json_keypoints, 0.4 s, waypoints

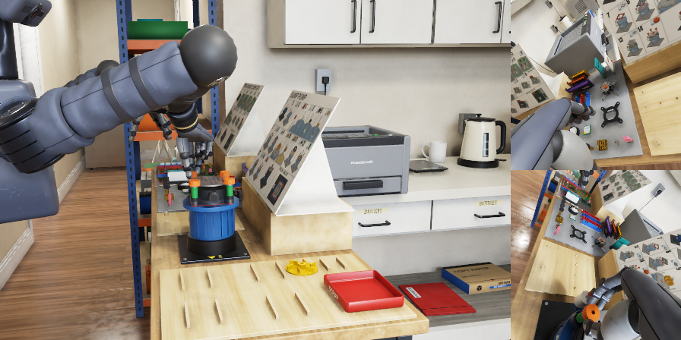R 451 -29 194, 3 2 -100, 72 70 3, 18, tips 15 30 124, 24 63 126, 6 64 125, -10 41 57, -21 41 51. L 471 305 240, 0 0 -100, -100 0 0, 96, tips 15 12 123, 21 -106 124, 4 -106 125, -13 -107 122, -28 -104 102. Base. Camera -62 -1149 446, 52 83 -20, 85 -53 -1
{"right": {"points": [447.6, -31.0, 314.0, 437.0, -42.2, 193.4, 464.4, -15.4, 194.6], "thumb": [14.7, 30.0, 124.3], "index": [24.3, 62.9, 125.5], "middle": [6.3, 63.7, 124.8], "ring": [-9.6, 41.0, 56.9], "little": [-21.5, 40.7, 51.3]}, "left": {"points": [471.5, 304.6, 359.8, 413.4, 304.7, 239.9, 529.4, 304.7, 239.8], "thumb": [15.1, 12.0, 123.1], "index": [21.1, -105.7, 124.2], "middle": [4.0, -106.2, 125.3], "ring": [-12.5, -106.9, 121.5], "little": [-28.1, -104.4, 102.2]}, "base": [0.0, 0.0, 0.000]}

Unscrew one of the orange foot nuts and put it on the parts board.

{"right": {"points": [449.0, -32.0, 314.8, 447.7, -38.8, 194.4, 453.5, -15.7, 195.4], "thumb": [16.6, 37.7, 122.3], "index": [23.2, 56.9, 123.7], "middle": [6.3, 59.7, 123.4], "ring": [-10.2, 42.6, 55.8], "little": [-21.1, 40.8, 51.0]}, "left": {"points": [471.4, 305.0, 359.8, 413.3, 305.1, 239.9, 529.3, 305.1, 239.8]}}
